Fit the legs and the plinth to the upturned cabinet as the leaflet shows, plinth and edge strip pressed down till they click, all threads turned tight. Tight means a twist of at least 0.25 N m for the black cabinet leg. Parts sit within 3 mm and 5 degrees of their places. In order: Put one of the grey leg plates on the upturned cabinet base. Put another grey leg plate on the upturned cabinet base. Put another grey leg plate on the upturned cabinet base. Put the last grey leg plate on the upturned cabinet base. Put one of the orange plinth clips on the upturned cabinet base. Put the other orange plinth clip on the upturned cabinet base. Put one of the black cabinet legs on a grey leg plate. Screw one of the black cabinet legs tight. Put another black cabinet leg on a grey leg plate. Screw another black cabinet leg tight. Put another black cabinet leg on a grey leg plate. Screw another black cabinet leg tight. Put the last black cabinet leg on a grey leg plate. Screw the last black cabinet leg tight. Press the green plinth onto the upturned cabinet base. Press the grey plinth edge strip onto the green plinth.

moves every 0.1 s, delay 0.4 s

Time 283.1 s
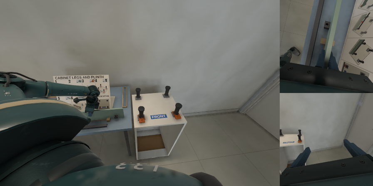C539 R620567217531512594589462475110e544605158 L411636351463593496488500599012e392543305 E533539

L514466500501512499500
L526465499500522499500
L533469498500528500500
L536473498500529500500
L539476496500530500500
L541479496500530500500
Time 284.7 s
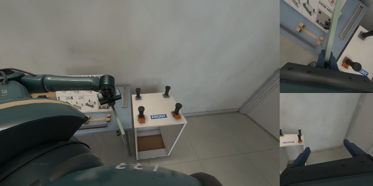C539 R620567217531512594589462475110e544605158 L461604347486593535593500536012e396543310 E533539

L546497493499529499500
L546500493499529500500
L548502493500529500500
L549504493500529499500
L550507494500530499500
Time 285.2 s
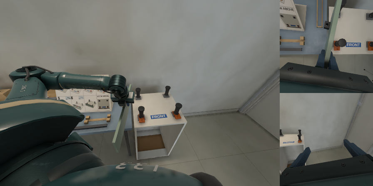C539 R620566217531512594589462475110e544605158 L485602343507593537598500481012e407545320 E533539

L550510495500530500500e535505517
L550514495500529500500
L552517497500529499500
L550521499500527499500
L549525502500526500500
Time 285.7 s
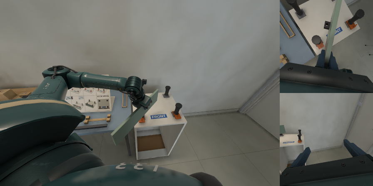C539 R620566217531512594589462475110e544605158 L512606340526593527573500431012e423548331 E533539

L545528504500524500500
L540528506500521500500
L529523507500515500500
L519516506500509500500
L509509504500504500500
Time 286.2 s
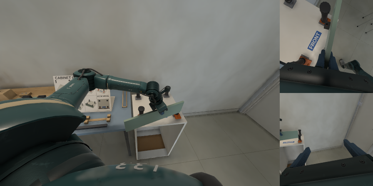C539 R620566217531512594589462475110e544605158 L539618341536593511529500404012e445555336 E533539

hold
hold
hold
hold
L500500508e503496501
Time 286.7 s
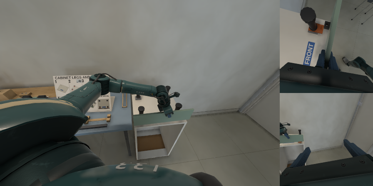C539 R620566217531512594589462475110e544605158 L548626343538593505513500401012e455559336 E533539

L501502515501500501500
L501505515
L500507510
L499505505
L500502501
L500503500
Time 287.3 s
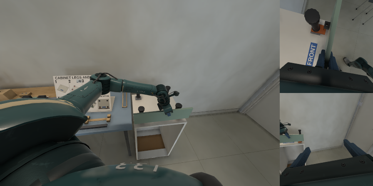C539 R620567217531512594589462475110e544605158 L549628348537593505513501401012e456559336 E533539

L500505500
L500506499
L500506499
L499506500
L499506500
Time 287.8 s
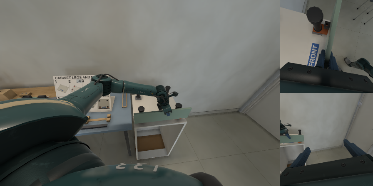C539 R620567217531512594589462475110e544605158 L549631349537593505513501401012e457560336 E533539

hold
L500500500
hold
hold
L500503500
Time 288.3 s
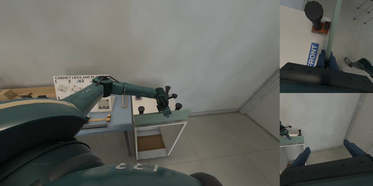C539 R620567217531512594589462475110e544605158 L548634349537593505513501401012e457562335 E533539

L500508500
L499511500
L499511500
L500512499
L499516499500500500500
L499517499
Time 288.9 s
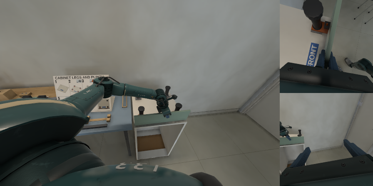C539 R620567217531512594589462475110e544605158 L549637349536593505513501401012e458563335 E533539

hold
hold
hold
hold
L499511499
L499506499
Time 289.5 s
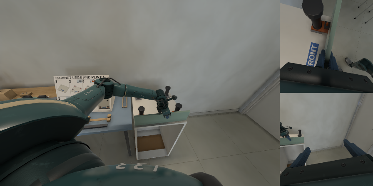C539 R620567217531512594589462475110e544605159 L549637350537593505513501401012e459564335 E533539

L499500499
L500495499
L500494499
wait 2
L500495499500500500528
hold
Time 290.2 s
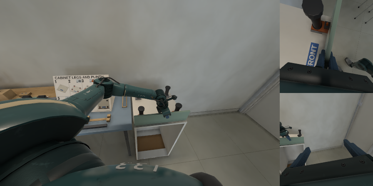C539 R620566217531512594589462475110e544605157 L548637349537593505513501401012e458563334 E533539

hold
hold
hold
hold
hold
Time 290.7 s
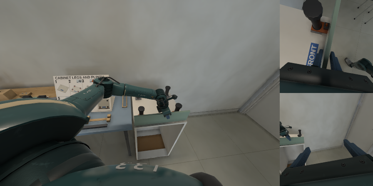C539 R620567217531512594589462475110e544605158 L549636349537593505512501401033e458563335 E533539

hold
L500487500
L498473500
L491467500500494500500
L481470499500487500494
L467476498500479501500
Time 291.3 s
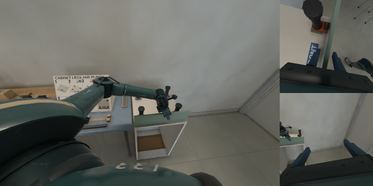C539 R620567217531512594589462475110e544605158 L548634349536593505513501401040e457562335 E533539

L455484496499473501500
L449491496499470501500
L447495496500470501500e460493492
L446498496500470501500e461492490
L445500496499470501500
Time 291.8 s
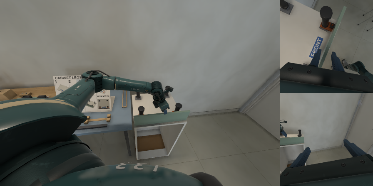C539 R620567217531512594589462475110e544605158 L535620348533593516541501409034e443555336 E533539

L445502496499470501500
L445503496499469501500
L446505495499470501500
L445506495499470501500
L445506495499470500500
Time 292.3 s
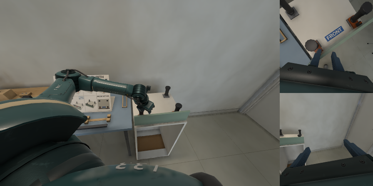C539 R620567217531512594589462475110e544605158 L506618345520593530583500445034e422552329 E533539

L446507495500470500500
L446508494500470501500
L446508494499470501500
L446509495499470500500
L447510495499470500500
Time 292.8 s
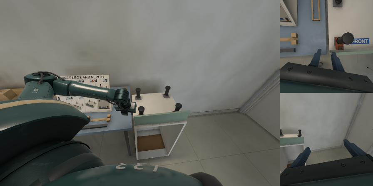C539 R620567217531512594589462475110e544605158 L476621342501594535600500499034e404549318 E533539

L447511494500470500500
L447512494500470500500
L447513494499470500500
L448514494499470500500
L449514494500470500500e489492482
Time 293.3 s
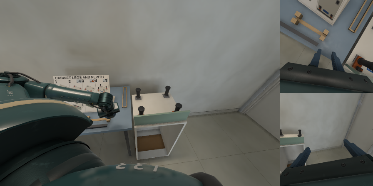C539 R620567217531512594589462475110e544605158 L448626339482594529585500553034e392542305 E533539

L450515495500470500500
L450516496500470499500
L450517495500471499500
L453517495500472500500
L456517495500473500500
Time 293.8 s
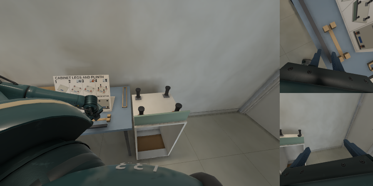C539 R620567217531512594589462475110e544605158 L420634336470594514543500590034e386537295 E533539

L466513497500478500500
L476509499500485500500
L488505499500493500500
L497501499500498500500
hold
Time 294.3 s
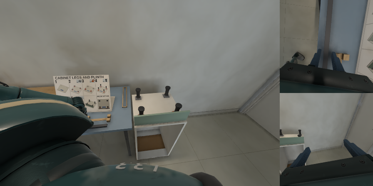C539 R620567217531512594589462475110e544605158 L396643333468595498494500600034e385535292 E533539

hold
L500500501
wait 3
L502509500500501500500
L503518501
L502519501
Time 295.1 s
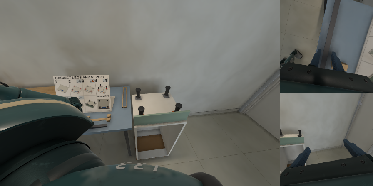C539 R620567217531512594589462475110e544605158 L392644333468595496487500599034e385535293 E533539

L501516500
L501509500
L500503500
hold
hold
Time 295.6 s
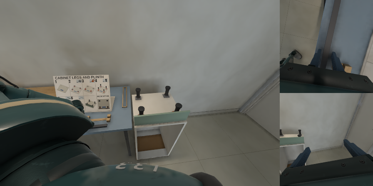C539 R620567217531512594589462475110e544605158 L393651333468595496488500599034e388538298 E533539

L500500500500500500466
hold
hold
hold
hold
hold
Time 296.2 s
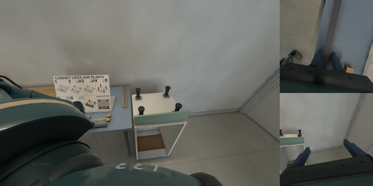C539 R620567217531512594589462475110e544605158 L393652333468595496488500599023e388539298 E533539

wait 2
L501487500500502500500
L505474500500505500500
L518467500500513500500
L532467500499522500500e493492484
L541470501498527501500
L544474502498528501500
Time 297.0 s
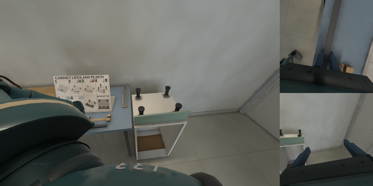C539 R620567217531512594589462475110e544605158 L394648333468595497490500600018e386536295 E533539

L547477503498529501500
L548479504498529500500
L548482504498529500500
L549483503498529501500
L548485503499528501500
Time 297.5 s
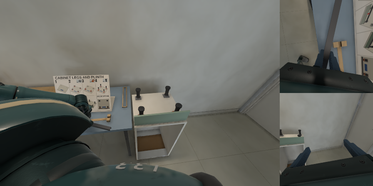C539 R620567217531512594589462475110e544605158 L413632334468594509533502594018e385534292 E533539

L547486504499528501500
L548487504499529501500
L548488504499529501500
L549489504499529501500
L548490504500528502500
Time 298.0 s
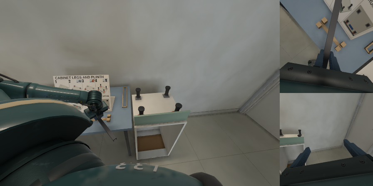C539 R620567217531512594589462475110e544605158 L439622336475594522577505563018e390539301 E533539

L548491504500528502500
L549493504500529501500e526509525
L548494504500528501500e528506524
L549494503500529501500
L549497503500529501500
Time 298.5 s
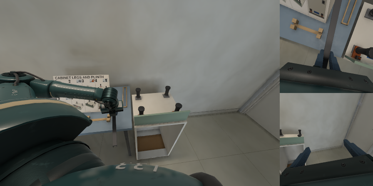C539 R620567217531512594589462475110e544605158 L465616338487594531599509514018e401548315 E533539

L548498503501528501500
L548499503501529501500
L548500504501529500500
L548502504501528500500
L548505504501529500500e532501512
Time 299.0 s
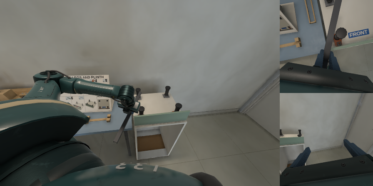C539 R620567217531512594589462475110e544605158 L491614341502594534591512461018e418552327 E533539

L548507503502529500500
L546509503502528500500
L544511503502527500500
L541512504501526500500
L531511503501520500500
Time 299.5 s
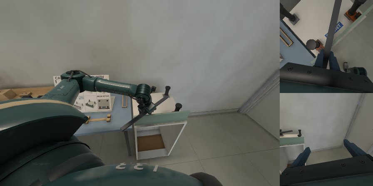C539 R620567217531512594589462475110e544605158 L517615343518594530557514419018e435554334 E533539

L521509502501514499500
L510505501501507499500
L502502500500502500500
hold
hold
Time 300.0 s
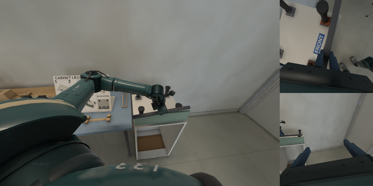C539 R620567217531512594589462475110e544605158 L538621345529593521517517403018e449557336 E533539

L500500500
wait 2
L497504504
L494509507
L495509506
L498506503
L500505501
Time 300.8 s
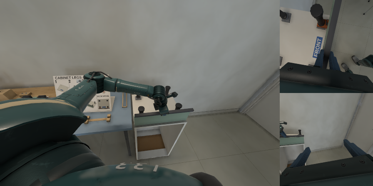C539 R620567217531512594589462475110e544605158 L539623346530593520513517402018e449557336 E533539

L501505500
L500504500
hold
hold
L500503501
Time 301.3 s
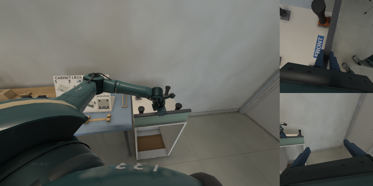C539 R620567217531512594589462475110e544605158 L538626347530593520513517402018e449559336 E533539

L500502502
L500502503
L499502504
L499502503497500499500
L500500502495500499500
L500500502492500498500
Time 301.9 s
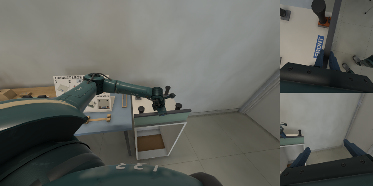C539 R620567217531512594589462475110e544605158 L538626348530593520513517402018e448559336 E533539

L500500502491500498500
L500501501492500498500
L500501501495500499500
hold
L500500501500500500500
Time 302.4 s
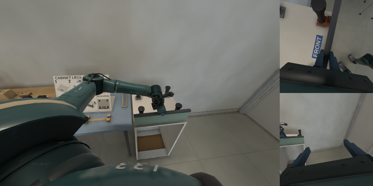C539 R620567217531512594589462475110e544605158 L538627348532594509513505401018e448559336 E533539

hold
hold
L500505501
L500510501
L500512500
L499516500
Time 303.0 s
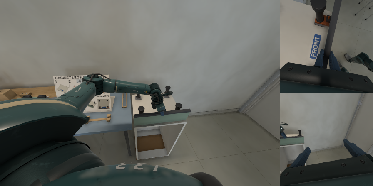C539 R620567217531512594589462475110e544605158 L538628348532594504513500401018e447560335 E533539

hold
L499516501
hold
hold
hold
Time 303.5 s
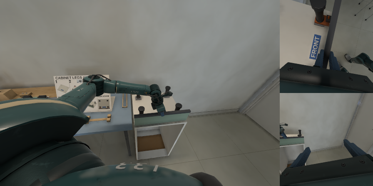C539 R620567217531512594589462475110e544605159 L538629349533594505513500401018e448561336 E533539

L499511501
L499505501
L499500501e501496501
L499496501e502493502
L500495501e502496501
Le502497501
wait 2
